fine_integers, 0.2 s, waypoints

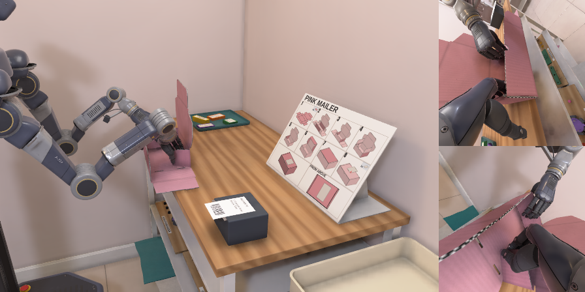R 576 -58 880, 45 6 -89, -13 99 0, 0, tips 29 40 121, 21 47 124, 5 37 120, -12 47 122, -27 49 109. L 539 153 888, 47 17 -87, -37 93 -2, 89, tips 15 5 124, 21 -98 125, 4 -99 125, -13 -100 121, -30 -98 106. Base. Camera 300 -1234 1419, 33 86 -38, 93 -36 0
57570,-5847,88026,-1731,26712,419,0,2917,3995,12057,2078,4681,12434,500,3736,11987,-1240,4708,12170,-2688,4898,10933,53914,15338,88804,-5036,25780,1112,8900,1526,518,12410,2109,-9825,12530,409,-9939,12520,-1318,-9980,12104,-2956,-9802,10576,0,0,0

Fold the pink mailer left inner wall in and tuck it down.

57428,-5811,86452,-1764,26829,457,0,2174,7093,10315,1746,2390,11109,500,3517,11841,-1238,4694,12164,-2707,4908,10938,55559,16412,88698,-3391,25324,640,8871,1535,543,12405,2104,-9821,12533,387,-9890,12529,-1442,-9625,12141,-2780,-9902,10474,3,-3,0
